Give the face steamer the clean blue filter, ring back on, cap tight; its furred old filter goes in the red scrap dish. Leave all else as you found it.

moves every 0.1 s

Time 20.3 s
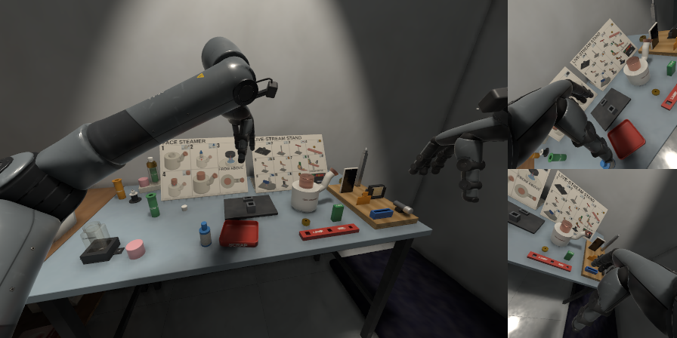C521 R596537331500600500511500599096t517487622i529606624m506607625r482607621e613516222 L494534367500600499489499401096t517513622i529394623m506393625r482393621e421530304 E507522

hold
R500498500 L500498500
R500493500e500493500 L500493500e500493500
R500487500e501486500 L500486500e500486500
R500481499e501481500 L500480499e500480500
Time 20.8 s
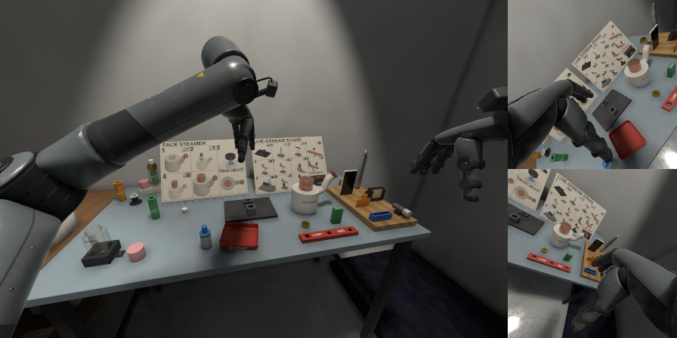C521 R596537331500600500511500599096t517487622i529606624m506607625r482607621e613517222 L494534367500600499489499401096t517513622i529394623m506393625r482393621e421531304 E507522

R500476499e499478500 L500476499e501478500
R500473500e497476501 L500473500e502477500
R500476500e498477500 L500476500e501478500
R499479500e500479500 L500480500e500480500
R500480500e500480500 L500481500e499480500
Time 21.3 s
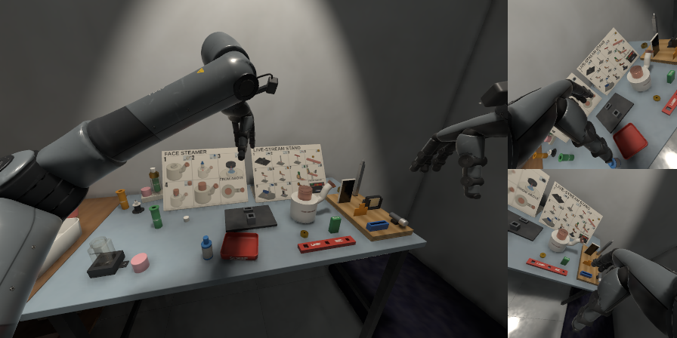C521 R595535331500600500511500599096t517487622i529606624m506607625r482607621e612516222 L494532367500600499489499401096t517513622i529394623m506393625r482393621e422531304 E507522

R500480500e500480500 L500480500e500480500
R500480500e500480500 L500480500e500480500
R500480500e500480500 L500480500e499480500
R500480500e500480500 L499480500e499480500
R500480500e500480500 L499480499e499480500
